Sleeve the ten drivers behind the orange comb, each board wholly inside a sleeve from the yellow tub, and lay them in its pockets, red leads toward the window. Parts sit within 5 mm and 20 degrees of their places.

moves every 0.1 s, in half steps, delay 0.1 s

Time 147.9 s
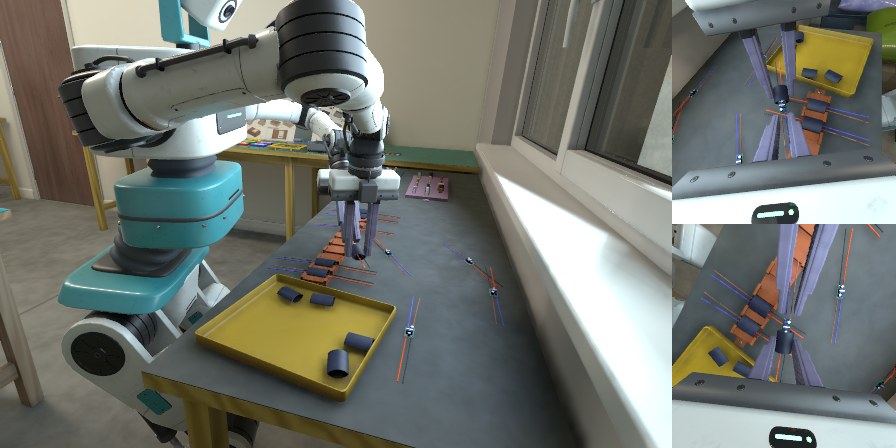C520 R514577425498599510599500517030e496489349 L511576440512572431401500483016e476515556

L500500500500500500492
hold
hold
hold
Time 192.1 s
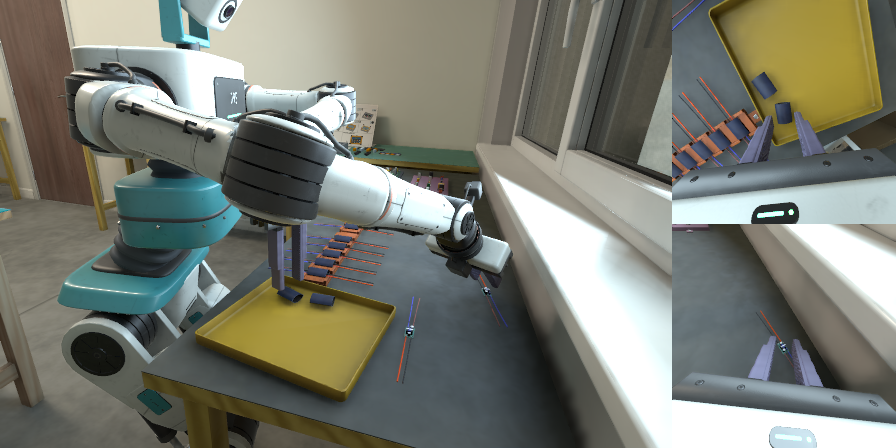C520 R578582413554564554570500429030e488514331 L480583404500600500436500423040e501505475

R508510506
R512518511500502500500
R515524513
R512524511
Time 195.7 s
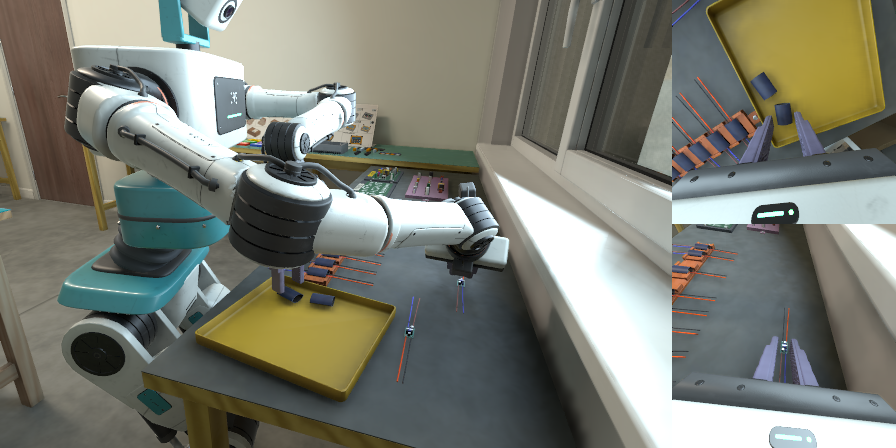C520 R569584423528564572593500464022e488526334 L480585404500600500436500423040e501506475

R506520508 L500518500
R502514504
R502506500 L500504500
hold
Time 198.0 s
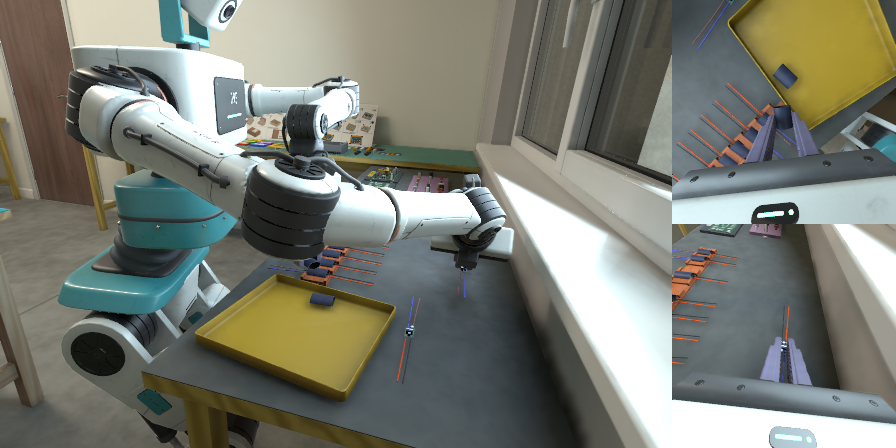C520 R570578425526564572594500466011e490524336 L490578419502600497417500444030e503501490

R444458497498496502500e480462459 L573502613496560498500
R414476498496492502500 L571502613496562498500
R386492497496490502500 L567500607496558498500
R370498498494488502500 L562500599496552500500
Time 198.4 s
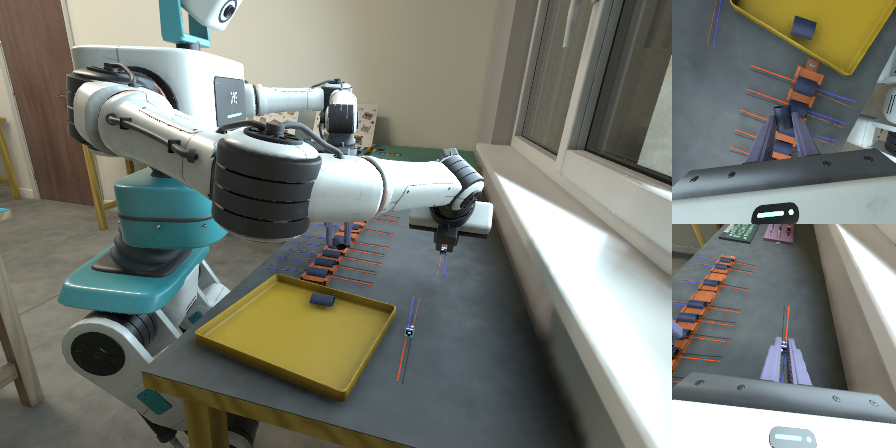C520 R556570424523566571595499470011e486517328 L506578444501600492401500486030e500502520

R364500498494488502500 L550500580496542500500
R368500496494488504500 L537500558498532500500
R378500496496488504500e456482462 L522500535500520500500
R392500497496490502500 L511500517500510500500
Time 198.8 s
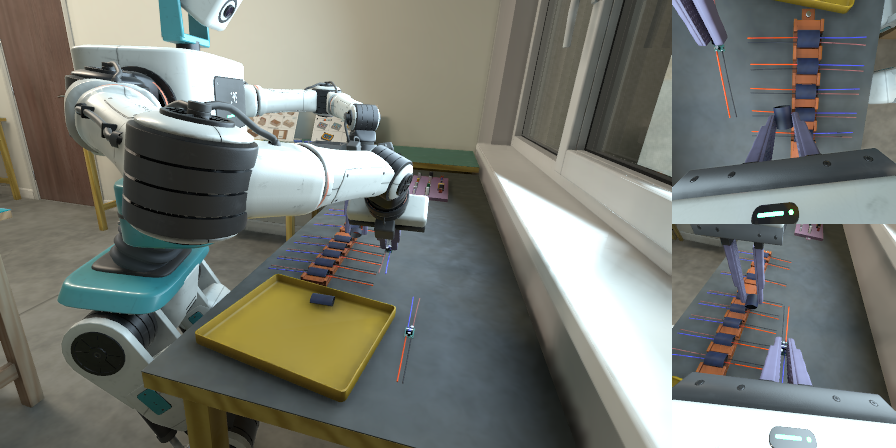C520 R526570423517570570597499477011e474513316 L515578460498599489401500515030e492503537

R418502498496492502500 L504500506502504500500
R444500499
R470500501498496502500
R486500501
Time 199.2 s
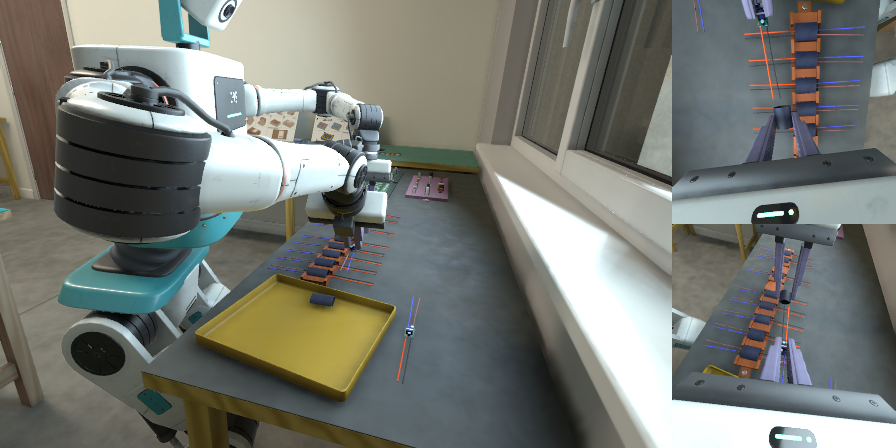C520 R510570423513571569598499481011e467510311 L516578461498599490402500518030e492503538

hold
hold
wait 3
R500502500
hold
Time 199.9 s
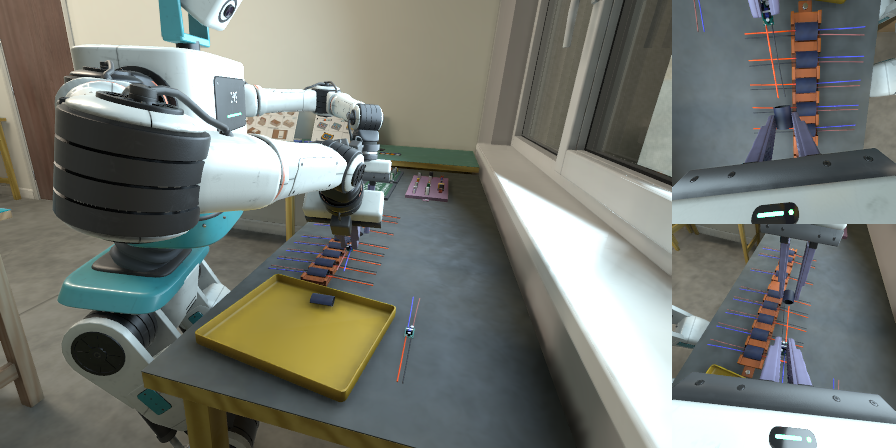C520 R510570423512572569598500482011e467510311 L516578461498599490402500517030e492503538

R504504500 L500500498
R506504504502500500500 L500500494
R505504516 L497498484
R505504528 L495498472
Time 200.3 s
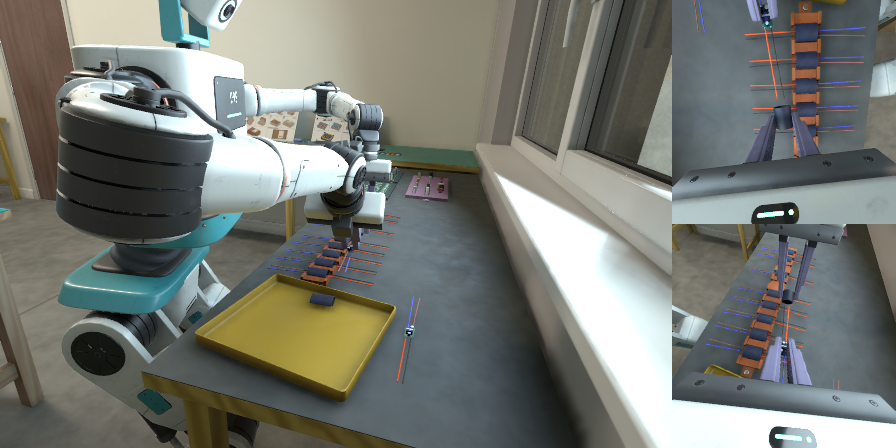C520 R510571423512571569598500483011e468511311 L516578460498599490402500517030e492503537

R506504536 L494498462
R508506540 L492496458
R506508538 L492496462
R503508532e527502523 L495498468
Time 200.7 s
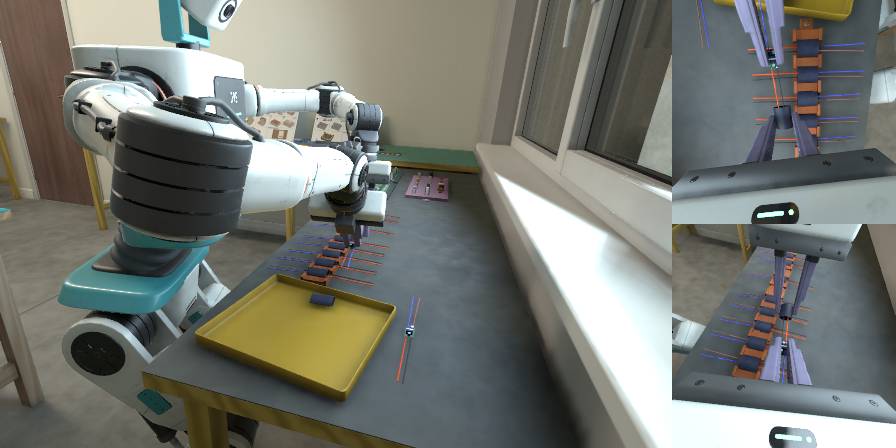C520 R512572431512571569598500483011e474512316 L515577453498600490402500517030e496503531

R501506522e519496517 L497498478
R501504512 L499498488498500500500
hold
R500500502
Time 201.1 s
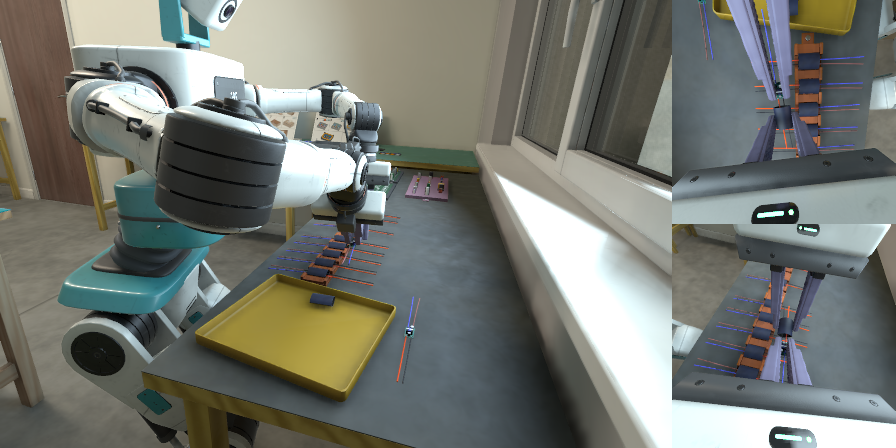C520 R512573436512571569598500483011e479512320 L514577448498599490402500517030e497503527

hold
L498500500
hold
hold
hold
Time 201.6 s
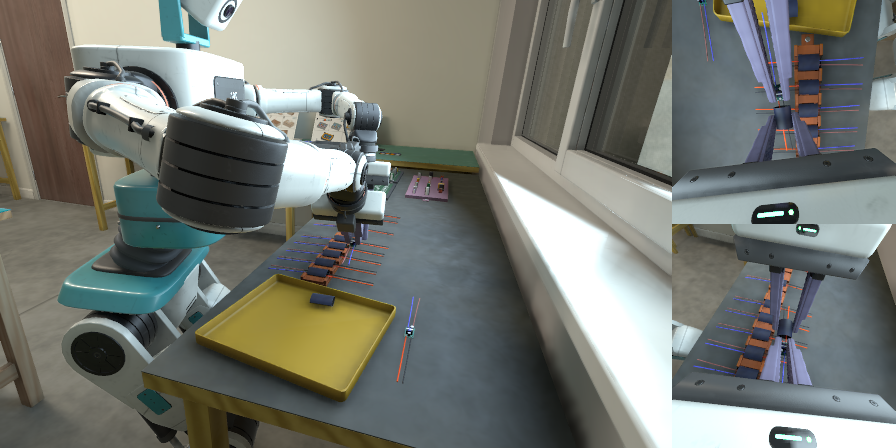C520 R512573436512571569598500483011e479512320 L514577448498599489402500517030e497503527

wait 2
R502500504
R502500510
R503500516
R503502518
R501502514
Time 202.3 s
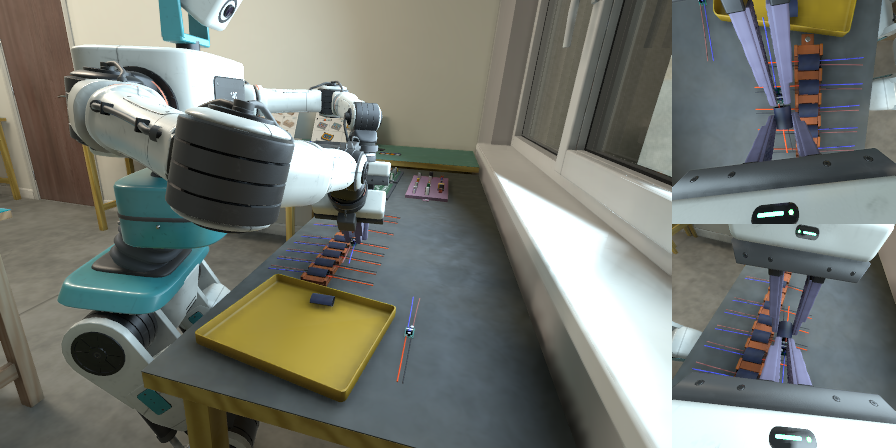C520 R512573438512571569598500482011e481512322 L514577448498599489402500517030e497503527

R502500508
hold
hold
hold
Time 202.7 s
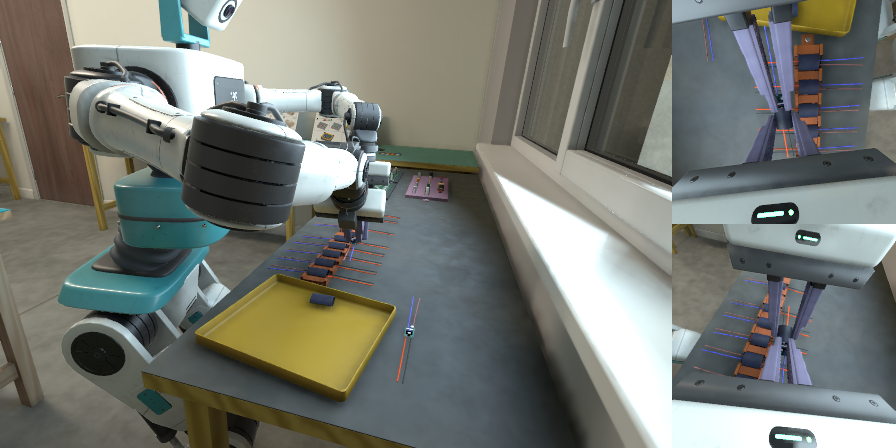C520 R513573441512571569598500483011e482512323 L514577448498599489402500517030e497503527

R500500500500500500505
hold
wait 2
R500500496
R499500486
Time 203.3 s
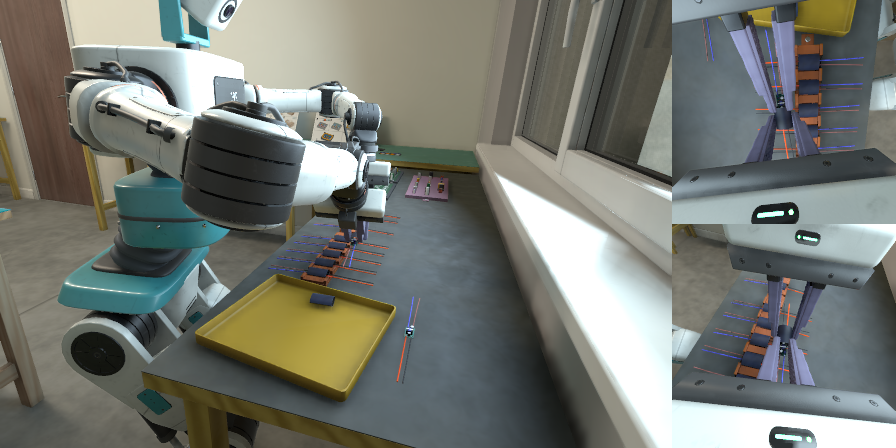C520 R513573441512571569598500483016e482512323 L514577448498599489402500517030e497503527

R495506474
R492514460
R492516462
R495512478
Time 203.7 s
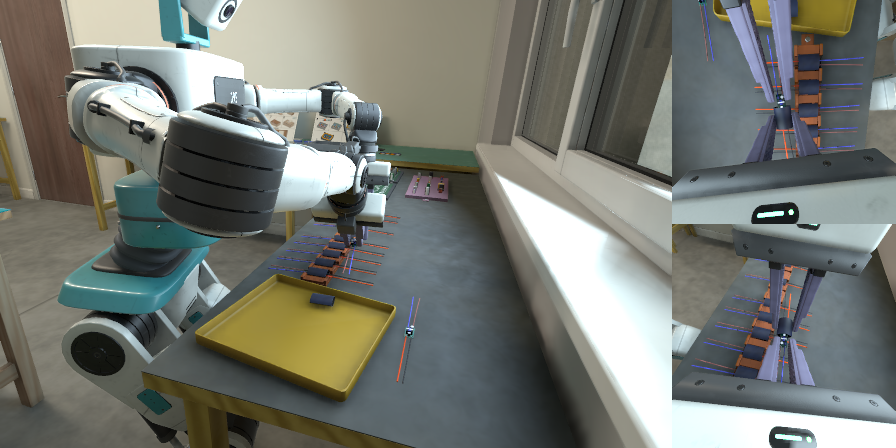C520 R512575435512571569598500482016e478513319 L514577448498599489402500517030e497503527

R496508492
hold
hold
R502500500500500500492
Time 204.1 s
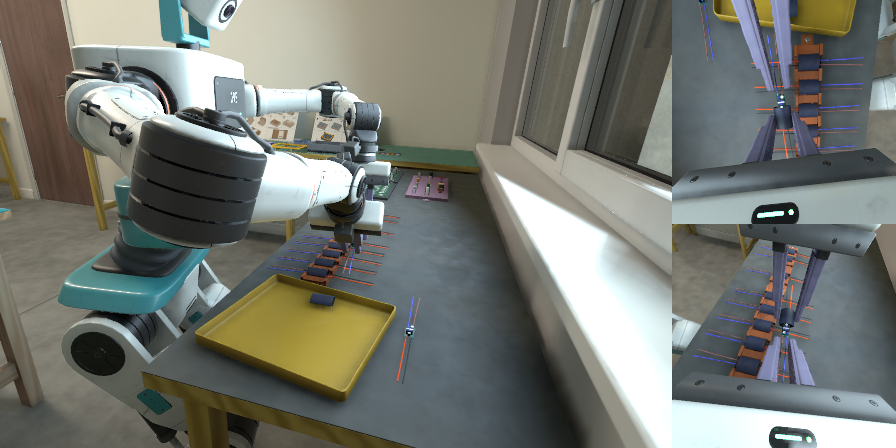C520 R511576432512571569598500483016e475514317 L514577448498599489402500517030e497503527

hold
R500500500
hold
hold
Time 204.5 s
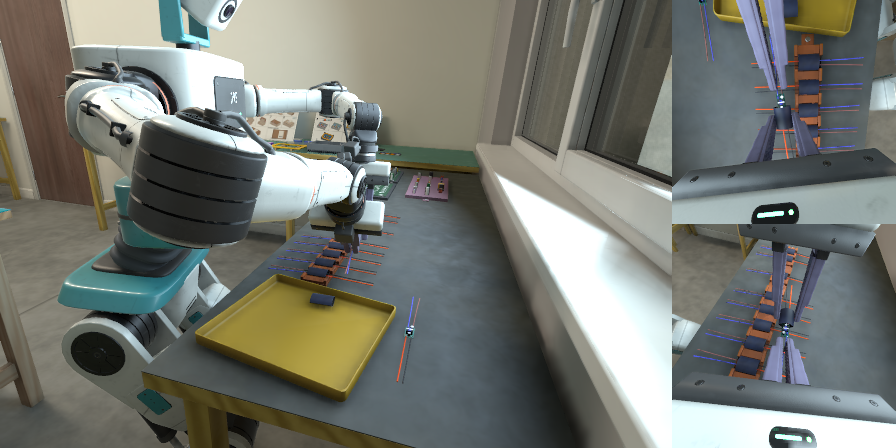C520 R511576432512571569598500483006e475514317 L514577448498599489402500517030e497503527

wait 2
R502498502
R502496508
R503494518
R505492524
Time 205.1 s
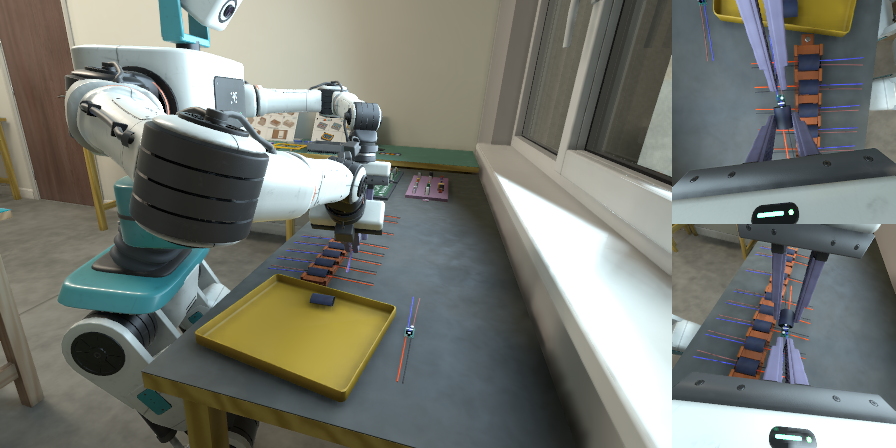C520 R511576433512571569598500483006e476513317 L514577448498599489402500517030e497503527

R505494526
R503498524
R503500516
R502500508500500500511
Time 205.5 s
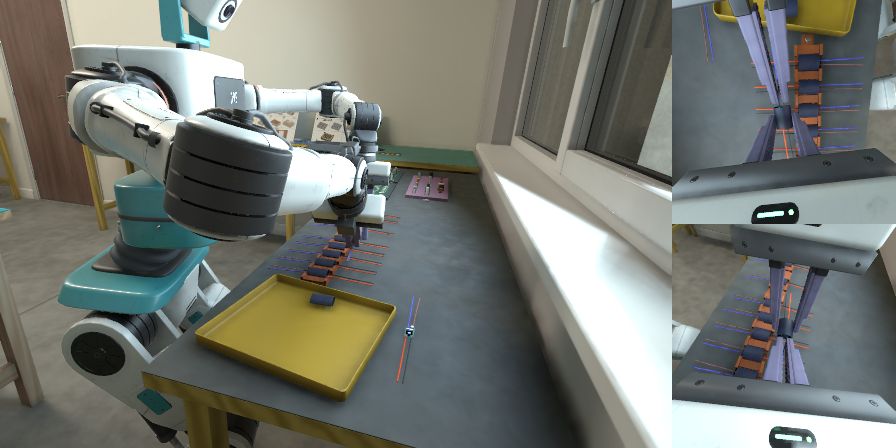C520 R512575438512571569598500483006e480514321 L514577448498599489402500517030e497503527

hold
hold
hold
hold
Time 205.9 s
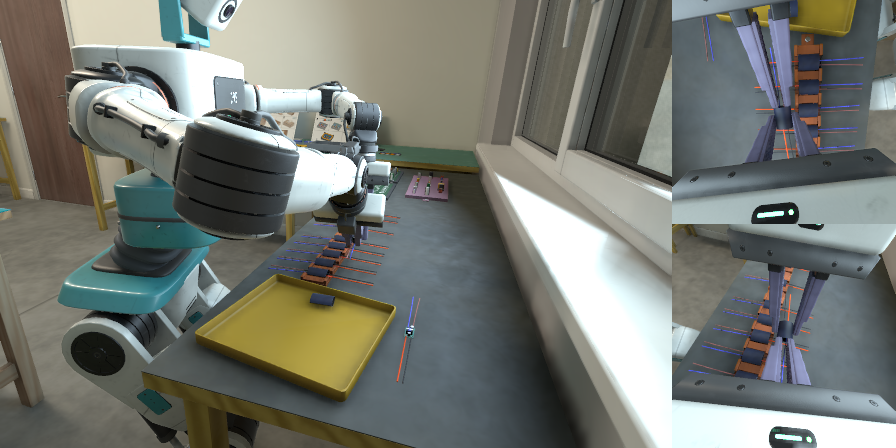C520 R512575439512571569598500483017e481514322 L514577448498599489402500517030e497503527

hold
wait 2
R500490494
R499478484
R495466470e475478473 L500500504500504500500
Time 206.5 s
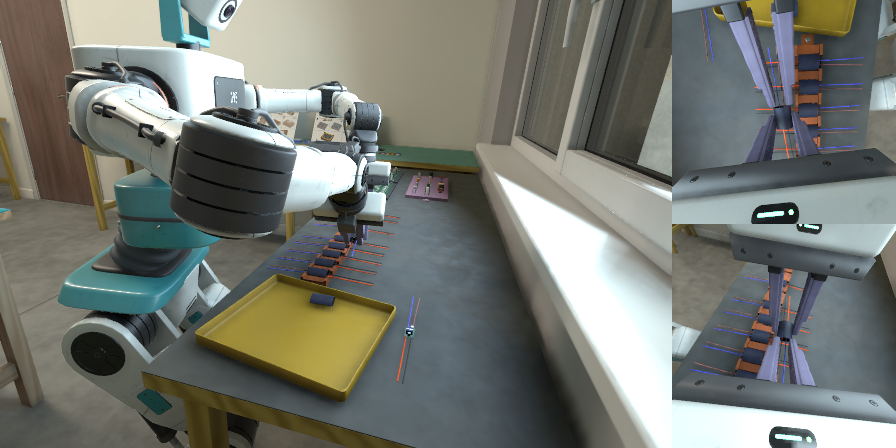C520 R512574438512571569598500482017e480513322 L514577448498599489402500517030e497503527

R490466455e462476462 L500500510502512498500
R496478446500500500500 L499500522502530498500
R505490440502502500500 L498500538502550500500
R521498425504504500500 L498500554504566500500e485494531
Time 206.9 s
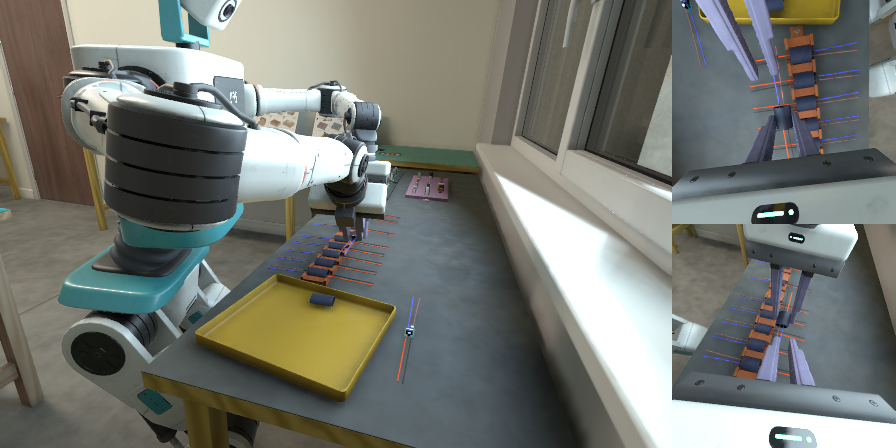C520 R512568428513571569598500482017e473510315 L514577451497600491406500533030e497503529

R536502408504504498505 L497500564504578496500e480490535
R547502390504506498500 L497500566504586496500
R553500382506506498500 L497500568504588496500
R556502380506506498500 L497498568504586496500
